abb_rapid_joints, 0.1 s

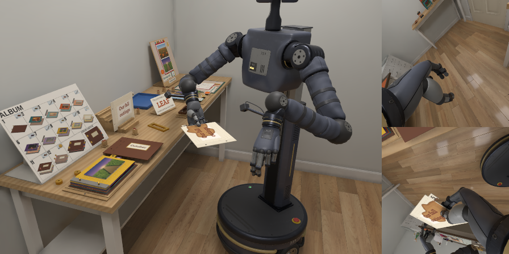R joints 46 26 -60 103 66 -55 164, 512 88 947, 24 97 -5, -1 -5 -100, 0, tips 15 42 123, 24 53 126, 6 53 125, -10 43 56, -22 42 51. L joints 10 44 3 115 23 -94 43, 494 427 919, 0 -1 -100, -84 -54 1, 49, tips 15 -15 125, 23 -79 126, 6 -79 125, -10 -40 66, -21 -39 60. Torso joints 701. Base. Camera 1125 1038 1436, -48 -78 -40, -85 52 -1
T_ROB_R: MoveAbsJ [46.2,25.9,-59.8,103.4,66.3,-55.4,163.6], vmax, fine, tool0;
T_ROB_R: g_MoveTo 0.0;
T_ROB_R: Set_thumb [14.7,42.1,123.5];
T_ROB_R: Set_index [24.4,52.8,125.7];
T_ROB_R: Set_middle [5.6,52.6,125.0];
T_ROB_R: Set_ring [-9.9,43.1,55.6];
T_ROB_R: Set_little [-22.0,42.0,50.6];
T_ROB_L: MoveAbsJ [10.4,43.9,2.6,115.5,23.2,-94.1,42.7], vmax, fine, tool0;
T_ROB_L: g_MoveTo 48.6;
T_ROB_L: Set_thumb [14.8,-15.0,124.7];
T_ROB_L: Set_index [23.5,-78.5,125.5];
T_ROB_L: Set_middle [5.9,-78.6,125.4];
T_ROB_L: Set_ring [-9.6,-39.7,66.0];
T_ROB_L: Set_little [-21.4,-39.0,59.8];
Set_torso [700.6];
Set_base [0.0,0.0,0.0];

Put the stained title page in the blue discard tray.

T_ROB_R: MoveAbsJ [45.3,34.1,-57.1,109.1,70.5,-56.5,162.6], vmax, fine, tool0;
T_ROB_R: Set_thumb [21.5,76.3,104.4];
T_ROB_R: Set_index [18.6,34.0,116.3];
T_ROB_R: Set_middle [4.7,33.5,112.7];
T_ROB_R: Set_ring [-10.2,42.5,55.8];
T_ROB_R: Set_little [-21.3,41.1,51.0];
T_ROB_L: MoveAbsJ [10.4,43.8,2.6,115.5,23.1,-94.1,42.7], vmax, fine, tool0;
T_ROB_L: Set_thumb [14.7,-15.0,124.7];
T_ROB_L: Set_index [23.9,-78.6,125.4];
T_ROB_L: Set_ring [-9.6,-39.7,66.1];
T_ROB_L: Set_little [-21.3,-39.1,59.9];
